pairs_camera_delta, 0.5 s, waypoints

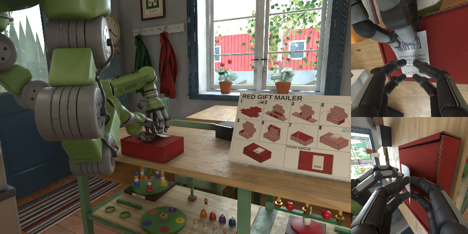R -110 70 1100, 46 39 80, -27 92 -29, 0, tips 18 -5 146, 18 6 146, -18 5 145, -18 -5 145. L -70 60 1155, 23 97 -4, -68 19 71, 12, tips 18 14 146, 18 -14 147, -18 -15 147, -18 15 147. Base. Camera 403, -3 -98 -21

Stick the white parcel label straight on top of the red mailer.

R: position x=+0 y=+0 z=+0 grip=+1 thumb thumb_x=+0 thumb_y=-5 thumb_z=+0 index index_x=+0 index_y=+4 index_z=+1 middle middle_x=+0 middle_y=+4 middle_z=+0 ring ring_x=+0 ring_y=-4 ring_z=+0 | L: position x=+1 y=+25 z=+1 rotation rx=-0.1 ry=-0.5 rz=+0.0 grip=+1 thumb thumb_x=+0 thumb_y=+0 thumb_z=+0 index index_x=+0 index_y=+0 index_z=+0 middle middle_x=+0 middle_y=+0 middle_z=+0 ring ring_x=+0 ring_y=+0 ring_z=+0 | base forward=+0 left=+0 turn_left=+0.0
